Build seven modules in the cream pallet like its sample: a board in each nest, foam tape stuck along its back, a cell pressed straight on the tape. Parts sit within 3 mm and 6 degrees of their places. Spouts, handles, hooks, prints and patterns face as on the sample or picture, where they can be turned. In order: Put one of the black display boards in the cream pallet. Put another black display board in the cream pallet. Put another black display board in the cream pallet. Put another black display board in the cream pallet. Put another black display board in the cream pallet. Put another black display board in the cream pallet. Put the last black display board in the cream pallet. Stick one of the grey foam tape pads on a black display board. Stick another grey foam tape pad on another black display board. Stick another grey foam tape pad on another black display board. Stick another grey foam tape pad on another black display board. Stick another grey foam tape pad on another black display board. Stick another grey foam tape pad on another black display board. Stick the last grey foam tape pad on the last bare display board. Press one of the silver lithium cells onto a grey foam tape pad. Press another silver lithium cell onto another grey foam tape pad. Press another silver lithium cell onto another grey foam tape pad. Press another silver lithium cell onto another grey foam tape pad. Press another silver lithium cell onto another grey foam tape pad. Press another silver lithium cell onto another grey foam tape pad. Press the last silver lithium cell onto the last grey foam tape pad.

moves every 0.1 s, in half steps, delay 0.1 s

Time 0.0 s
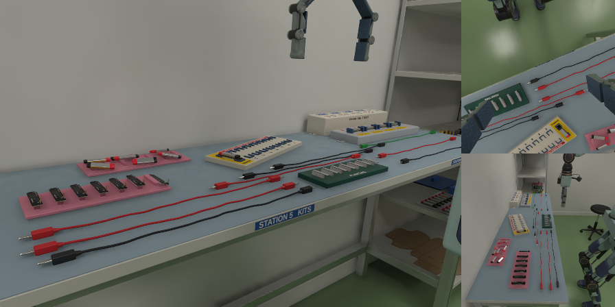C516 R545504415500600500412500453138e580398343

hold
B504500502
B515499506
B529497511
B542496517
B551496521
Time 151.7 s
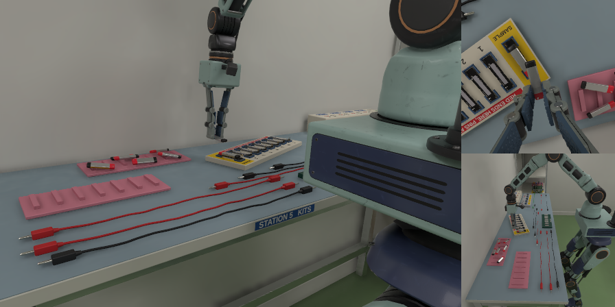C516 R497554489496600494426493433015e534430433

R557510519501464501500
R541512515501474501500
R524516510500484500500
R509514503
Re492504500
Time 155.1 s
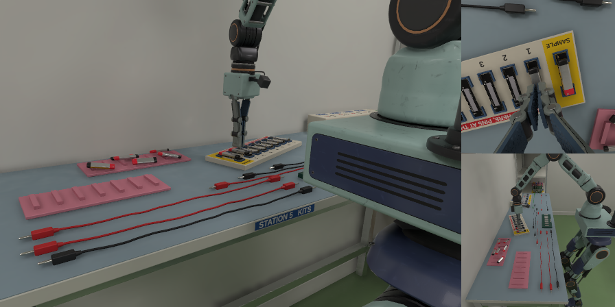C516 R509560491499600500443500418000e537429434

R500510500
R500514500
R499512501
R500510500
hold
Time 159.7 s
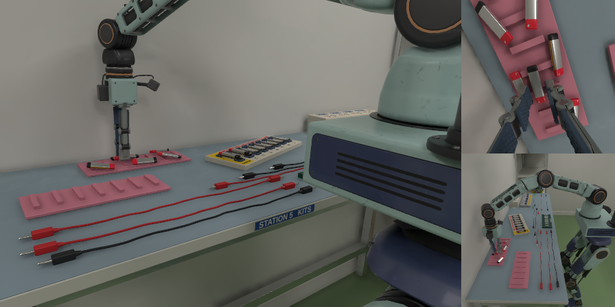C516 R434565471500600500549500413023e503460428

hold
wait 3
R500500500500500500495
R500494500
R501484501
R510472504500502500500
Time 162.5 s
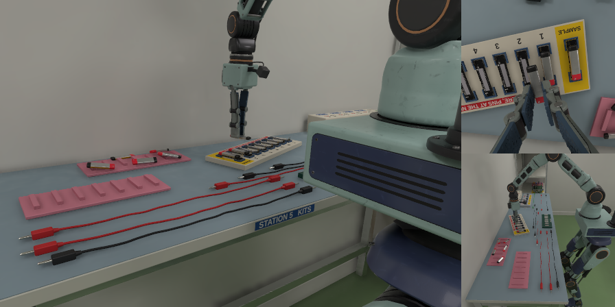C516 R511555499500600500445500416015e540430437

R510514504
R500508500501502499500
R500502500
R500500500500500500500
hold
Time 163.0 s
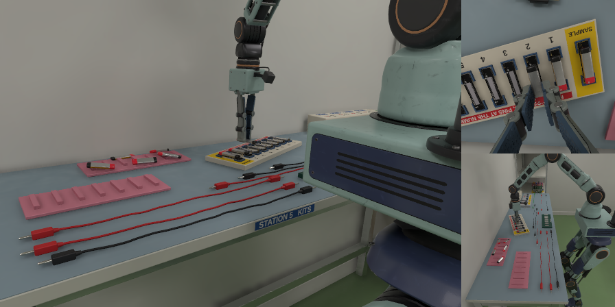C516 R513557500500600500443500418015e540431438

hold
R500504500
R501510499
R501518499
R500522500
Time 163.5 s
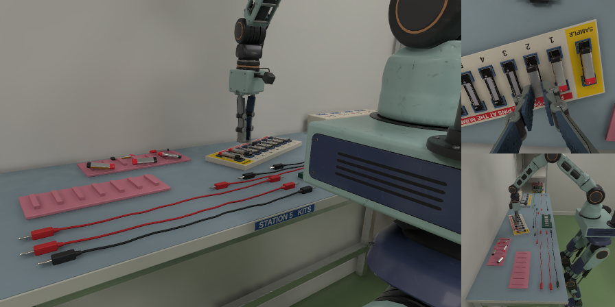C516 R513559500500600500443500418015e540432438

R500518500
R500514500
R500510500
R500506500
hold
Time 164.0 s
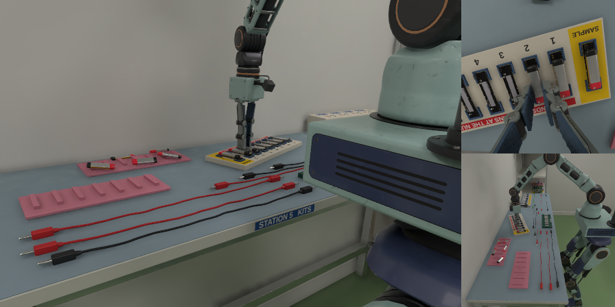C516 R513563500500600500443500418015e539434440

R500500500500500500511
hold
hold
hold
hold
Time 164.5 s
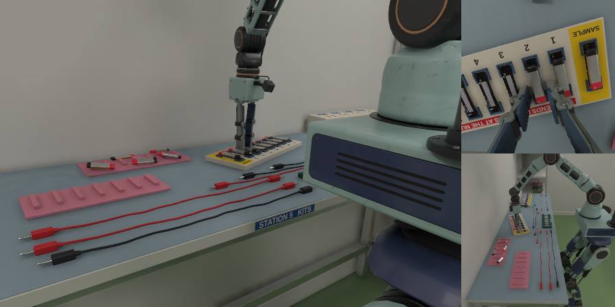C516 R513563500500600500443500418026e539434440

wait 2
R500490500
R501480499
R503482497
R507492496500500500474
R507498496
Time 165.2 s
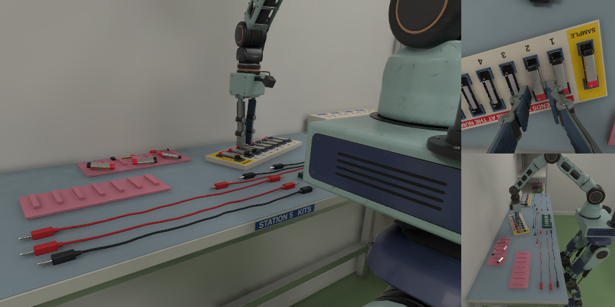C516 R514560499500600500443500418020e540432438

R507500496
R504502496
R501506499
R500510500
R500514500
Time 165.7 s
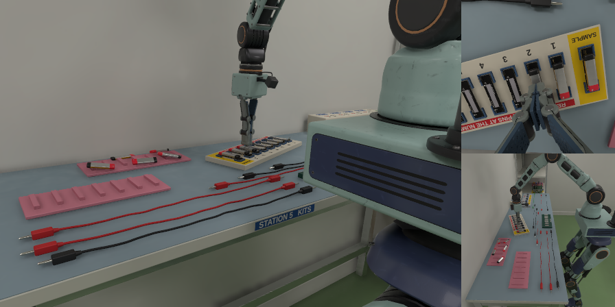C516 R515561499500600500443500418000e540432438

R500512500
R499510501
hold
hold
R499502501
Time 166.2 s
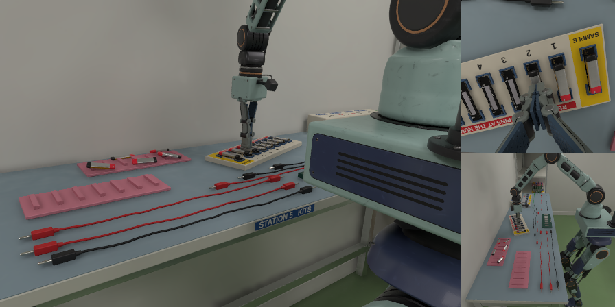C516 R515562499500600500443500418000e540433439

R497494500
R491480497
R480468492499496501526
R462470485499488504500
R445480479500478506500
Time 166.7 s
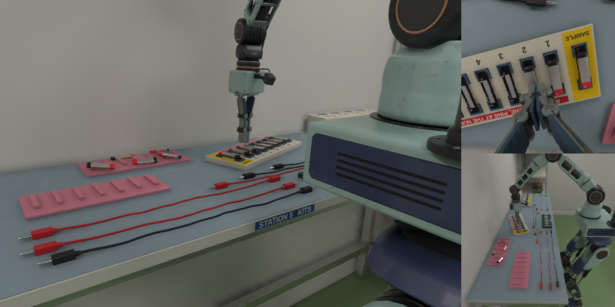C516 R510557497499600500446499416007e540430437

R435486475501472507500
R430490474501470507500
R432494475500468508500
R435496475500468508500
R439498477502468510500
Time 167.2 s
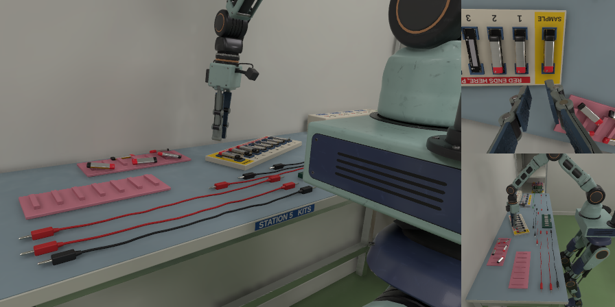C516 R491554490491600499475497403026e537430435

R437498475503468508500
R436500477503468508500
R436500477504468510500
R438502478504470510500
R437504475503470508500
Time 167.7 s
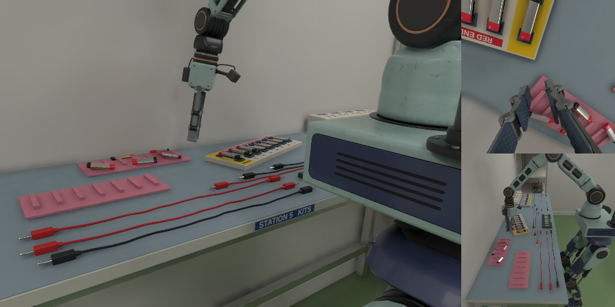C516 R475554484484599499502500400026e534431435

R437508475503474508500
R445508479504478507500
R455510484504482507500
R465514488503486506500
R480516492
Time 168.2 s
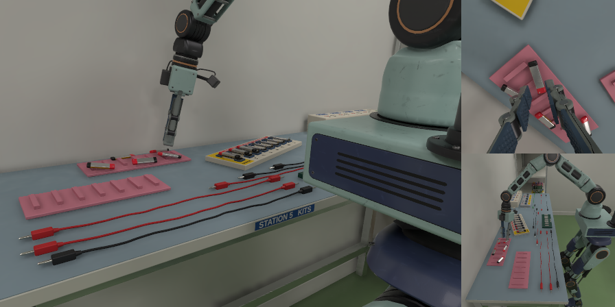C516 R461557479479598498522503403026e530436436

R493514496501496501500
hold
R501502501500500500500
hold
hold
